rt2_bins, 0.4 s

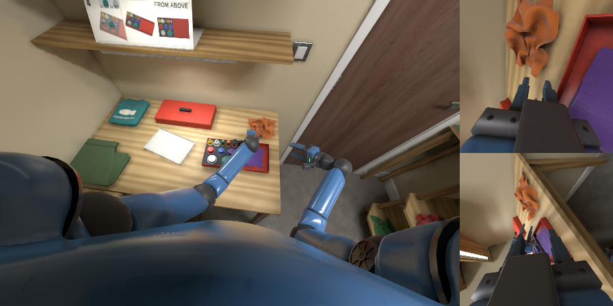R 553 -260 121, 61 61 -50, -36 -36 -86, 50. L 666 -35 53, 75 0 -66, -66 0 -75, 30. Base. Camera 97 9 796, 50 7 -86, 14 -99 0

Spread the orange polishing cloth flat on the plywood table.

0 128 128 128 128 128 128 118 152 127 112 129 124 128 174 128 128 128
